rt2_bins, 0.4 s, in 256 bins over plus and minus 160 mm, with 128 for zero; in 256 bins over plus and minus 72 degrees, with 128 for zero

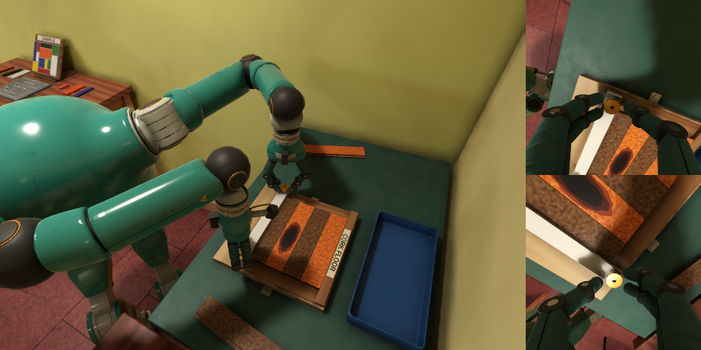R 358 281 42, 0 -2 -100, 95 -30 1, 27, tips 0 -23 145, 12 21 146, -12 21 146. L 234 477 40, 0 0 -100, 61 79 0, 28, tips 0 23 145, 12 -22 147, -12 -22 146. Base. Camera 700 172 585, -66 34 -68, 49 87 -5

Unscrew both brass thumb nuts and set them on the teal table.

0 129 129 125 129 127 45 208 128 131 128 128 126 128 128 126 128 129 128 125 128 128 47 211 128 125 128 128 132 128 128 131 128 128 128 128
